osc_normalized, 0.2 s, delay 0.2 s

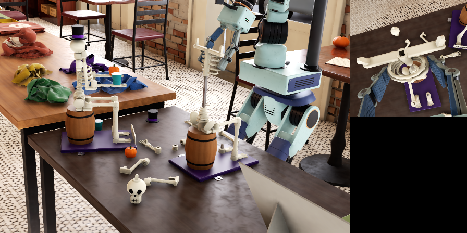R 587 271 365, 55 1 -83, 0 -100 -1, 83. Base. Camera 1569 1392 741, -56 -75 -36, -81 59 4

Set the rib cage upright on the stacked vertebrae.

[0.000, -0.006, -0.065, 0.000, 0.000, 0.000, -0.14, 0.000, 0.000, 0.000]
